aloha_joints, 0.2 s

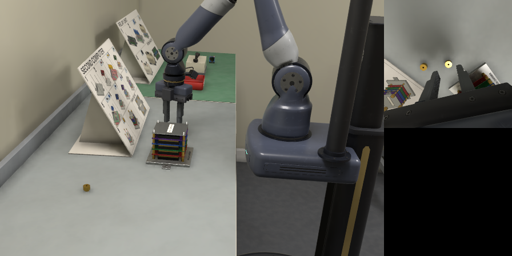R joints 5 31 109 0 40 -71, 412 -32 70, -1 0 -100, -91 41 1, 36. Torso joints 537. Base. Camera 263 1322 605, 6 -92 -38, -100 -8 4
[0.093, 0.538, 1.903, 0.006, 0.707, -1.244, 0.33, 0.537, 0.000, 0.000, 0.000]

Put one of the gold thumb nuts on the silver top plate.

[0.091, 0.566, 1.913, 0.003, 0.663, -1.240, 0.33, 0.537, 0.000, 0.000, 0.000]
